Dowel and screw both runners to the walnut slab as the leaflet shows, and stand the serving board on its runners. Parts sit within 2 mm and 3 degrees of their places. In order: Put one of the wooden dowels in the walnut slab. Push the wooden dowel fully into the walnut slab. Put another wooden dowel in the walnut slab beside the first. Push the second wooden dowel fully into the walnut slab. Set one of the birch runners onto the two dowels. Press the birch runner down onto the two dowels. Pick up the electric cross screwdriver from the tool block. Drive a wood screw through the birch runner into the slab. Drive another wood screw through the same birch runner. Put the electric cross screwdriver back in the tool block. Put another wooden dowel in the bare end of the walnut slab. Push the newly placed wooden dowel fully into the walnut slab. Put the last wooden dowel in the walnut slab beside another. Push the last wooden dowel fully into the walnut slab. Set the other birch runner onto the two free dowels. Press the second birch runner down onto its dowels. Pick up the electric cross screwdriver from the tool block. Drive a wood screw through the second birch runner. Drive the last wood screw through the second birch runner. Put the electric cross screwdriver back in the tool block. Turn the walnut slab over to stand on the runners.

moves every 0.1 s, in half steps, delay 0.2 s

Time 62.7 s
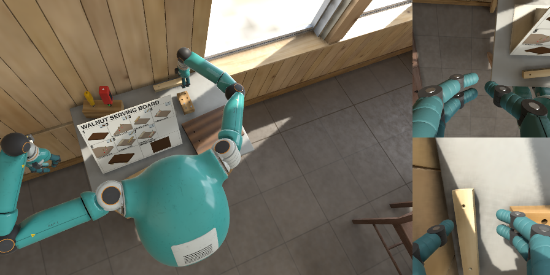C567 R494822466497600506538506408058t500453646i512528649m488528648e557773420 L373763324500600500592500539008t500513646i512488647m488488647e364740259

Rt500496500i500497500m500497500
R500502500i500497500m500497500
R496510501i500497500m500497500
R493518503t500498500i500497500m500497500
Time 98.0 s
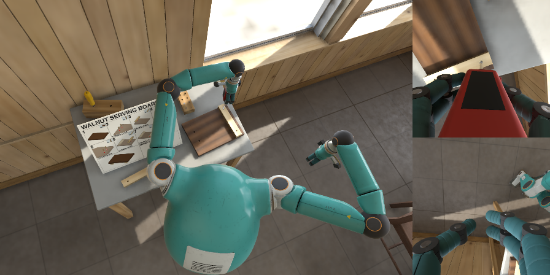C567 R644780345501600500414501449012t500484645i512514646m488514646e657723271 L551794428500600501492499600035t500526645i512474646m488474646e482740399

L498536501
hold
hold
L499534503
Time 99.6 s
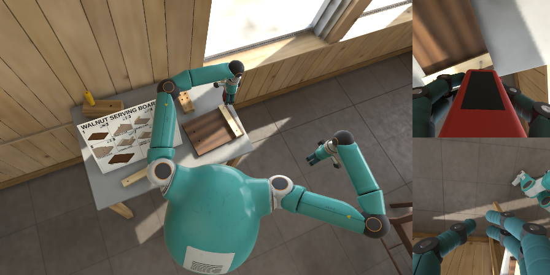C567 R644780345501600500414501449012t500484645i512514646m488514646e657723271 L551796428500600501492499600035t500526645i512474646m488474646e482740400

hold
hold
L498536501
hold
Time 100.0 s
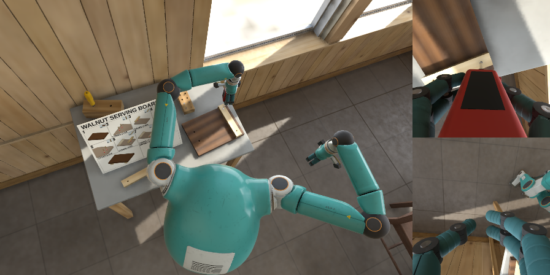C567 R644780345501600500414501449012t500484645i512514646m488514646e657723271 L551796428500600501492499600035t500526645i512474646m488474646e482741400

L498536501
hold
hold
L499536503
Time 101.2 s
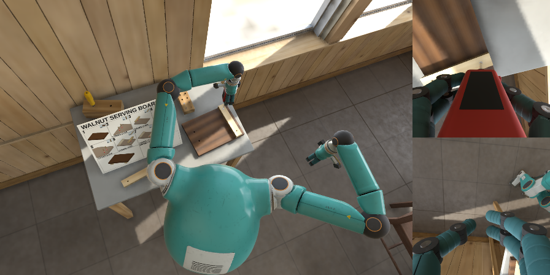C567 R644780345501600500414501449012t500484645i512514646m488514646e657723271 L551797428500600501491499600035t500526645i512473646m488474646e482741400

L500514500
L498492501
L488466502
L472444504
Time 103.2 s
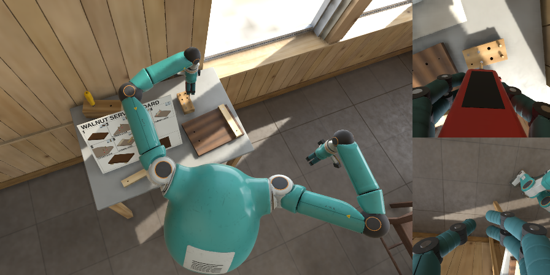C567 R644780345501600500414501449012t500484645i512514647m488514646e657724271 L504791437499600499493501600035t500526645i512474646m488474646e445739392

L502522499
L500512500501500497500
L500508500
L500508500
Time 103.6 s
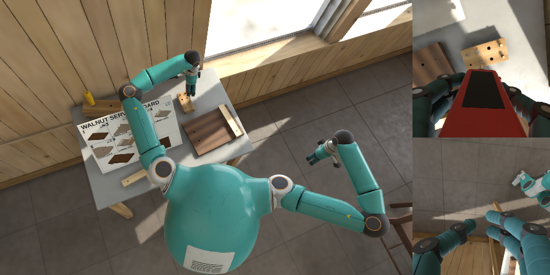C567 R644780345501600500414500449012t500484645i512514646m488514646e657724271 L504796437500600500493500600035t500526645i512474646m488474646e445741392

L500508500
L500508500
L500510500
hold
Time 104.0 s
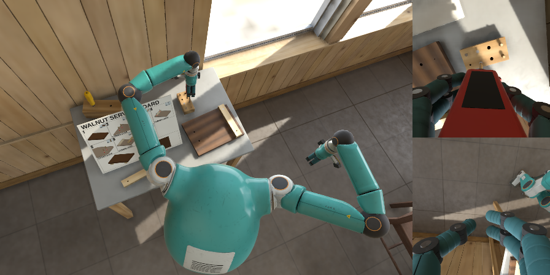C567 R644780345501600500414500449012t500484645i512514646m488514646e657724271 L504797437501600500493500600035t500526645i512474646m488474646e444742392

hold
hold
hold
L500496500
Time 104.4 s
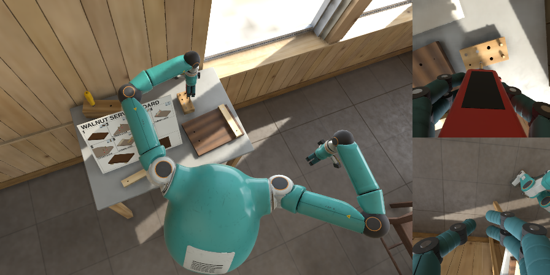C567 R644780345501600500414500449012t500484645i512514647m488514646e657724271 L504797437501600501493499600035t500526645i512474646m488474646e444742392

L500484500
L500474500
L499472498
L499482498
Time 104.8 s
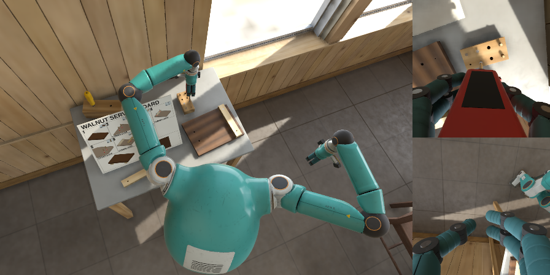C567 R644780345501600500414500449012t500484645i512514647m488514646e657724271 L504795437501600500493500600035t500526645i512474646m488474646e444741392

L500492500
hold
hold
L500482500
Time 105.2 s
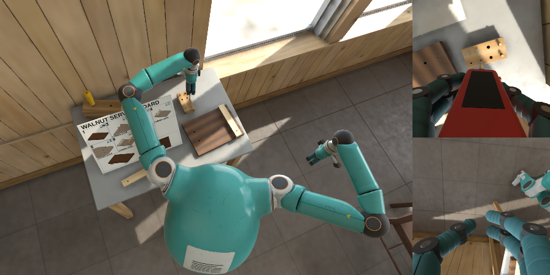C567 R644780345501600500414500449012t500484645i512514647m488514646e657724271 L504792437501600500493500600035t500526645i512474646m488474646e444740392

L500464500
L503454497
L510454492
L525460482
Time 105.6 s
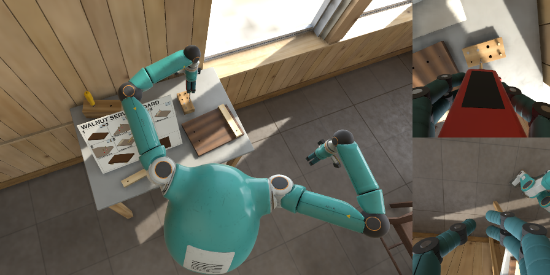C567 R644780345501600500414500449012t500484645i512514646m488514646e657724271 L504788437501600500493500600035t500526645i512474646m488474646e445738392

L544470474
L564484460
L580492450e542484510
L586496445e551482511
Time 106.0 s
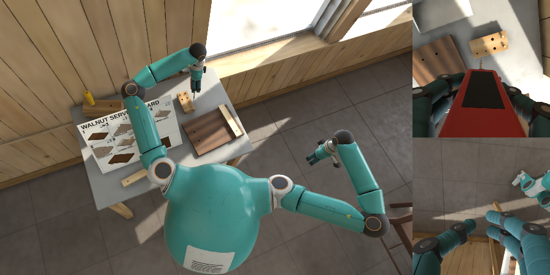C567 R644780345501600500414500449012t500484645i512514647m488514646e657724271 L510780434501600500493500600035t500526645i512474646m488474646e448735392

L586496443e557484511
L586498443498500501500
L586498445
L586496443
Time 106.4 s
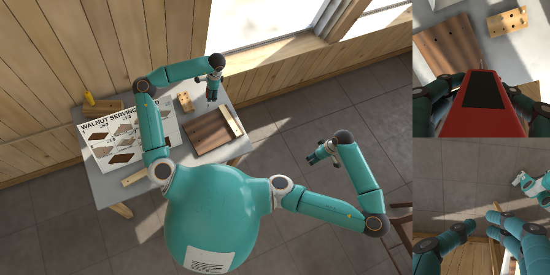C567 R644780345501600500414500449012t500484645i512514647m488514646e657723271 L528779422500600500493500600035t500526645i512474646m488474646e459731395

L586498443
L586496445500500500500
L585496446
L581500447i500526491
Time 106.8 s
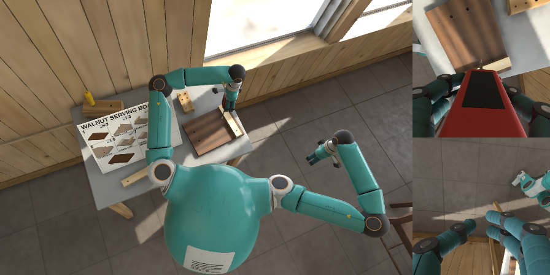C567 R644780345501600500414501449012t500484645i512514646m488514646e657724271 L547779410500600500493500600035t500526645i512474646m488474646e474730396

L572506452
L547518470
L519528489
L503520497
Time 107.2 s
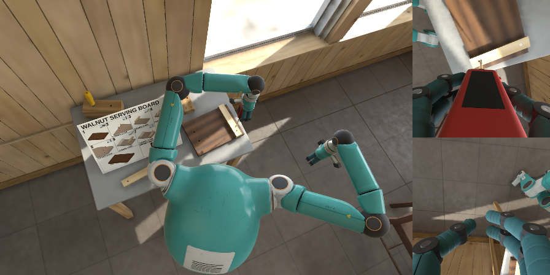C567 R644780345501600500414500449012t500484645i512514646m488514646e657724271 L567780398500600500493500600035t500526645i512474646m488474646e491728395

hold
L500498500
hold
L500500500
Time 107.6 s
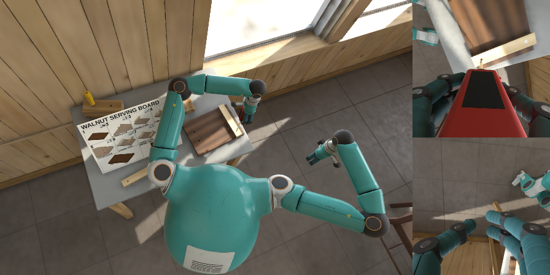C567 R644780345501600500414500449012t500484645i512514646m488514646e657724271 L568784397500600500493500600035t500526645i512474646m488474646e493730395

L501508502
L501518502
L500520500
L500520500
L500522500
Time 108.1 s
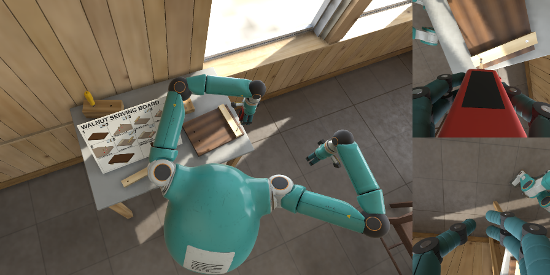C567 R644780345501600500414500449012t500484645i512514646m488514646e657724271 L568786397500600500493500600035t500526645i512474646m488474646e494731395

L500526500
L500524500
L500518500
hold
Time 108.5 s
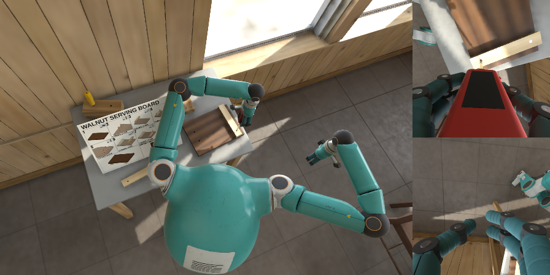C567 R644780345501600500414500449012t500484645i512514646m488514646e657724271 L568791397500600500493500600035t500526645i512474646m488474646e493734396

hold
hold
hold
hold
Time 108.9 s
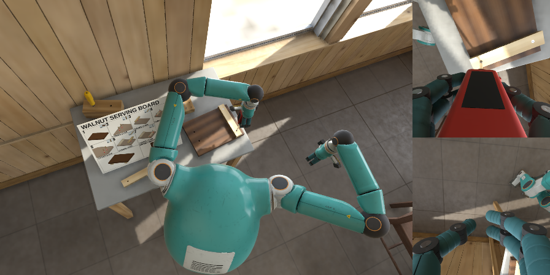C567 R644780345501600500414501449012t500484645i512514646m488514646e657724271 L568793397500600500493500600035t500526645i512474646m488474646e493735397

L498508501
L500512500
L500518500
L498524501
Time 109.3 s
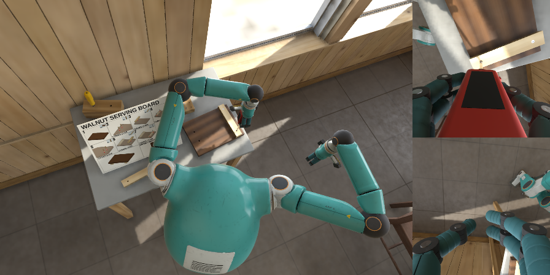C567 R644780345501600500414500449012t500484645i512514646m488514646e657724271 L568793397500600500493500600035t500526645i512474646m488474646e493735397

L498526501
L498530501
L498530501
L498532501
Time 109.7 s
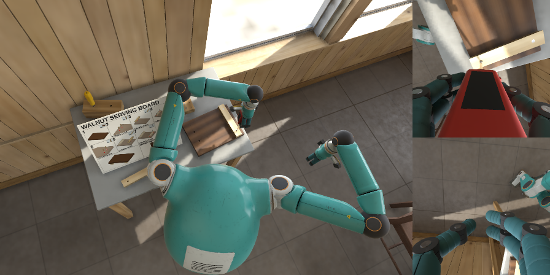C567 R644780345501600500414501449012t500484645i512514646m488514646e657724271 L568793397501600501493499600035t500526645i512474646m488474646e493735397

hold
hold
hold
L498532501
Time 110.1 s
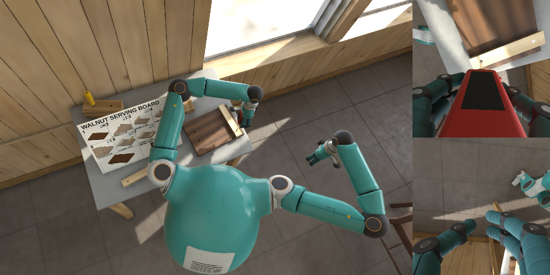C567 R644780345501600500414501449012t500484645i512514646m488514646e657724271 L568794397500600501492499600035t500526645i512474646m488474646e493735397

hold
hold
L499530503
L499532503
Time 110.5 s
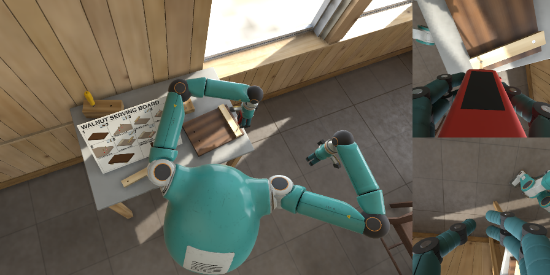C567 R644780345501600500414501449012t500484645i512514646m488514646e657724271 L568794397500600501492499600035t500526645i512474646m488474646e493736397

hold
hold
L498530501
L498532501
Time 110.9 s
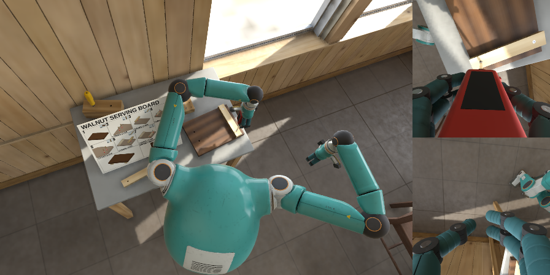C567 R644780345501600500414501449012t500484645i512514646m488514646e657724271 L568794397500600501492499600035t500526645i512474646m488474646e493736397

hold
L498532501498502501500
hold
hold
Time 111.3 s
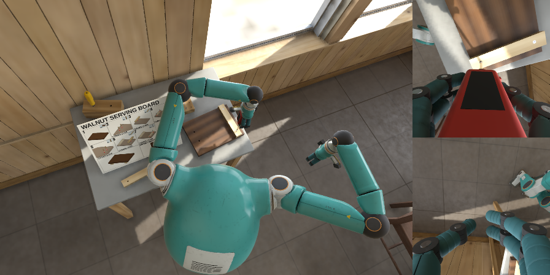C567 R644780345501600500414501449012t500484645i512514646m488514646e657724271 L568795397500600501492499600035t500526645i512474646m488474646e493736397

L498532501
hold
hold
L500532500
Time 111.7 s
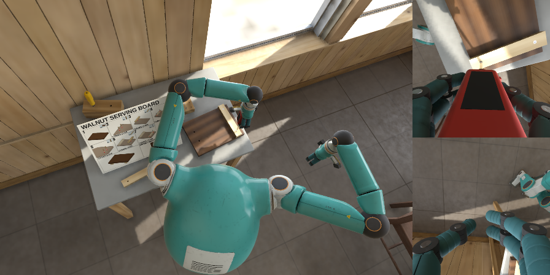C567 R644780345501600500414501449012t500484645i512514646m488514646e657724271 L568795397500600501492499600035t500526645i512474646m488474646e493736397

hold
L498532501
hold
L498532501
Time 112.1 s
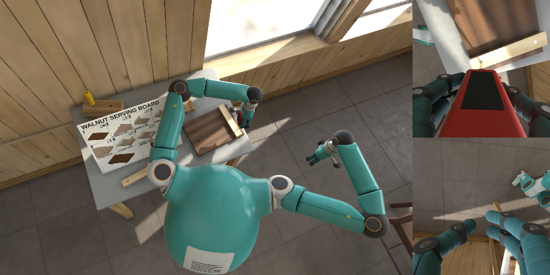C567 R644780345501600500414501449012t500484645i512514646m488514646e657724271 L568796397500600501492499600035t500526645i512474646m488474646e493736397

hold
L498532501
L500532500
L500532500
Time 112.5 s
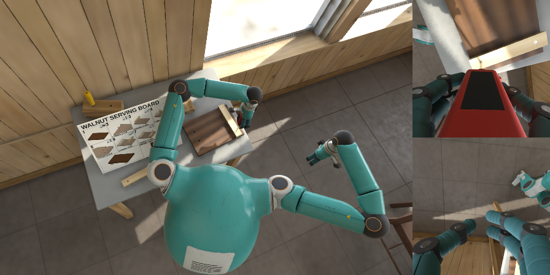C567 R644780345501600500414501449012t500484645i512514646m488514646e657724271 L568796397500600501492499600035t500526645i512474646m488474646e493737397

L498532501
L498532501
L498532501
L498534501
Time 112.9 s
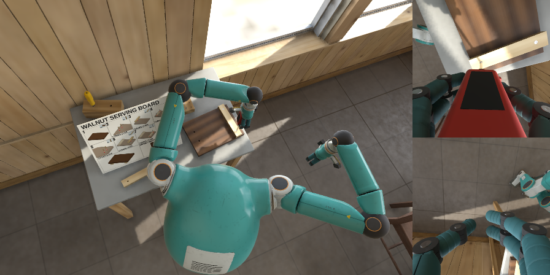C567 R644780345501600500414501449012t500484645i512514646m488514646e657724271 L568796397500600501492499600035t500526645i512474646m488474646e493737397

hold
hold
hold
L500532500
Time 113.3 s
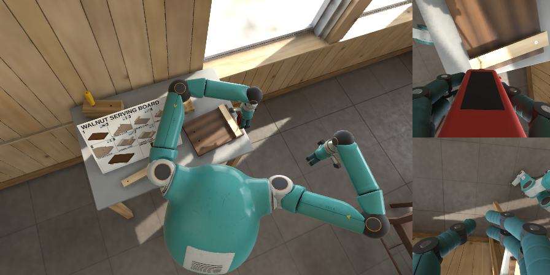C567 R644780345501600500414501449012t500484645i512514646m488514646e657724271 L568797397500600501491499600035t500526645i512474646m488474646e493737397

L500532500
hold
L498532501
L498532501
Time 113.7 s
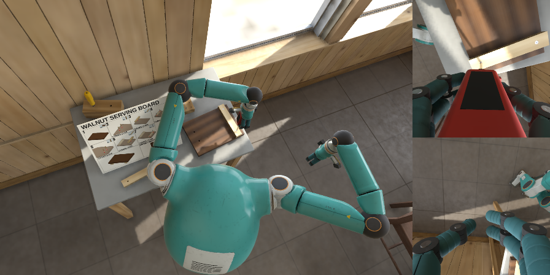C567 R644780345501600500414501449012t500484645i512514647m488514646e657724271 L568797397500600501491500600035t500526645i512474646m488474646e493737397

L498534501
hold
hold
L500510500
L498486501
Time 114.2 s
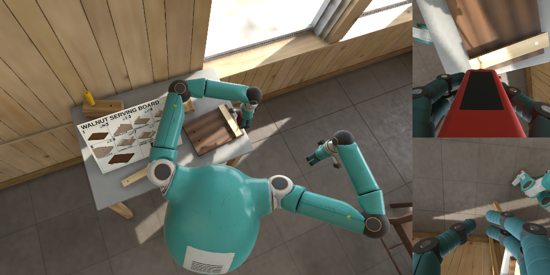C567 R644780345501600500414501449012t500484645i512514647m488514646e657724271 L568797397500600500490500600035t500526645i512473646m488474646e493737397

L489458506
L473434514
L447440530502504499500
L427454544500504500500
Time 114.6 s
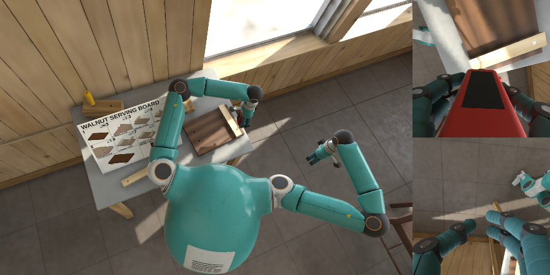C567 R644780345500600500414500449012t500484645i512514647m488514646e657724271 L567793398500600500492500600035t500526645i512474646m488474646e492735397

L415464554
L414466555500502500500
L413466553500504500500
L413466553
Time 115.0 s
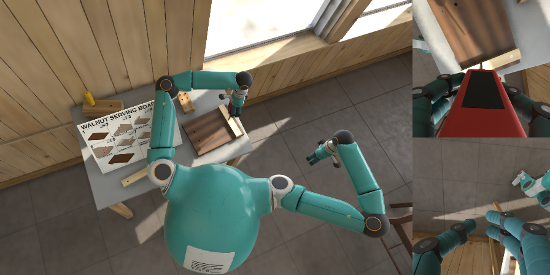C567 R644780345500600500414500449012t500484645i512514646m488514646e657724271 L555783405500600500494500600035t500526645i512474646m488474646e479731397

L413466553501502502500
L414466555501502502500
L414466555e450490484
L411468554500502500500e453488483
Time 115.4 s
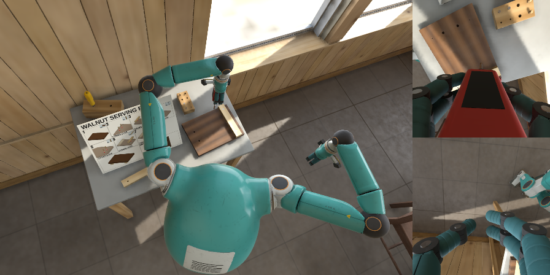C567 R644780345500600500414500449012t500484645i512514646m488514646e657724271 L535776417501600500496500600035t500526645i512474646m488474646e463731395

L410468552501504502500
L410470550501504502500
L408472544
L403478537501502502500e459488476
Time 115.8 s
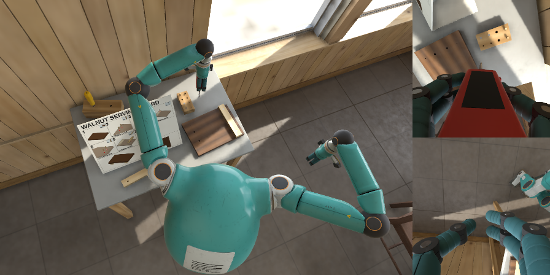C567 R644780345500600500414500449012t500484645i512514646m488514646e657723271 L516769429501600500498500600035t500526645i512474646m488474646e452729392

L397486527e450488469
L395490517500502500500e447498470
L394500507500504500500e442510470
L393508498e438514463
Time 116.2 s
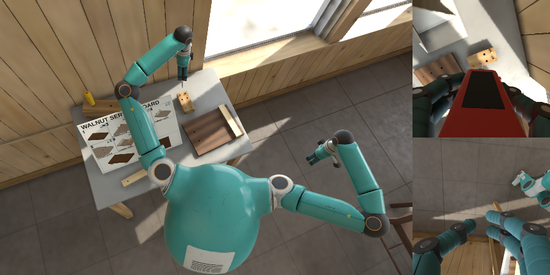C567 R644780345500600500414500449012t500484645i512514646m488514646e657724271 L491763438500600500500500600035t500526645i512474646m488474646e443728387

L395514487501502502500e435514456
L397518480e438512452
L397522476500502500500
L397520476500504500500
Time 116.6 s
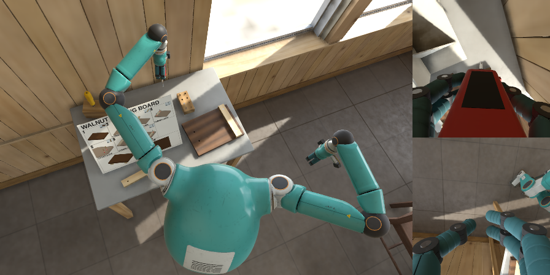C567 R644780345500600500414500449012t500484645i512514646m488514646e657723271 L468765438500600500503500600035t500526645i512474646m488474646e429730379

L399520475
L399522473499502503500
L399522473
L397520476500502500500
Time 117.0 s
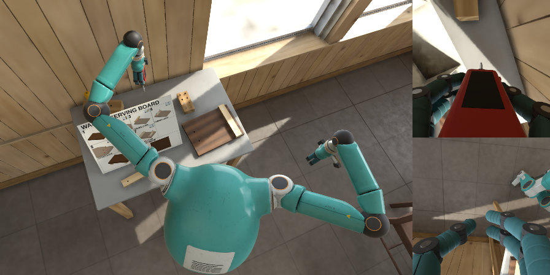C567 R644780345500600500414500449012t500484645i512514646m488514646e657724271 L445770432500600500505500600035t500526645i512474646m488474646e416734367

L397522476500502500500
L399522475500502500500
L404522475500504500500
L413524478
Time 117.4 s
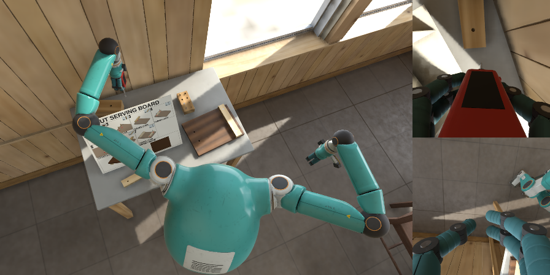C567 R644780345500600500414500449012t500484645i512514646m488514646e657724271 L422775427500600500506500600035t500526645i512474646m488474646e409737356

L444530486
L476534494
L495522498
L500506500501500502500
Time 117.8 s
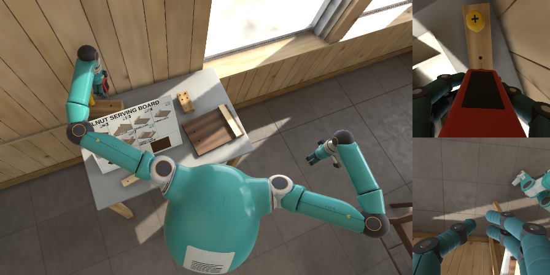C567 R644780345501600500414500449012t500484645i512514646m488514646e657724271 L404781422501600500508500600035t500526645i512474646m488474646e405738349

hold
hold
L499510498
L499522498502500499500
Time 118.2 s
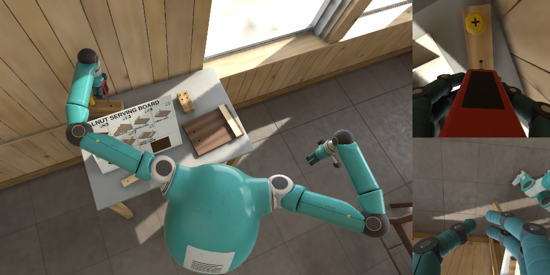C567 R644780345501600500414500449012t500484645i512514646m488514646e657724271 L403784422500600500508500600035t500526645i512474646m488474646e405739348

L499526498
L500524500
L502526499
L502534499
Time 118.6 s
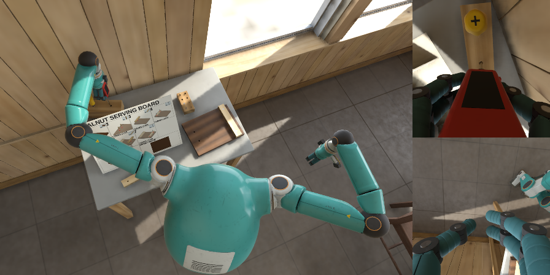C567 R644780345501600500414500449012t500484645i512514646m488514646e657724271 L403789422500600500508500600035t500526645i512474646m488474646e404739347

L500540500
L500544500
L500538500
L499528498
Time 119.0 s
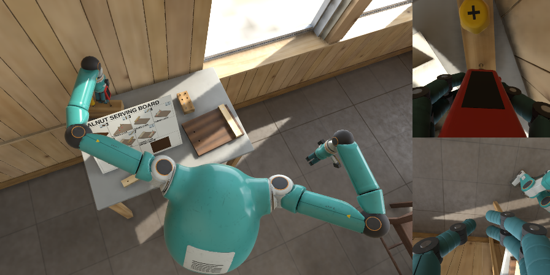C567 R644780345501600500414500449012t500484645i512514646m488514646e657724271 L403796422500600500508500600035t500526645i512474646m488474646e404740346

L499520498
L500514500
L500506500
hold
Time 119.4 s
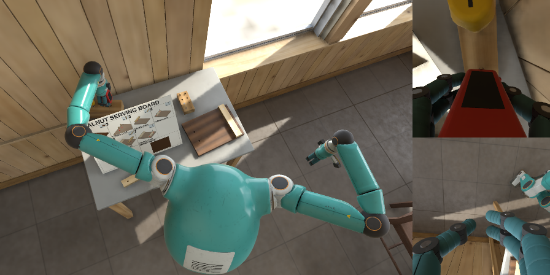C567 R644780345501600500414500449012t500484645i512514646m488514646e657724271 L403803421500600500508500600035t500526645i512474646m488474646e404740346

hold
L498500501t500474490i500519494m500520494
Lt500491498i500507499m500507499
Lt500501500i500499500m500499500
Lt500502500i500498500m500498500
